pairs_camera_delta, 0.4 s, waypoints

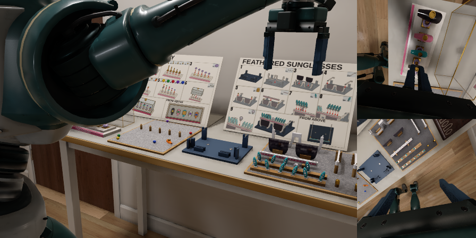R 247 -115 675, -1 96 28, 61 23 -76, 110. L -300 -32 1145, -1 96 28, 56 -22 80, 9. Base. Camera 376, 1 -96 -28

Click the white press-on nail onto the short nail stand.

L: position x=+0 y=+11 z=+3 rotation rx=+0.0 ry=-0.2 rz=-0.1 grip=-9 | base forward=+0 left=+0 turn_left=+0.0
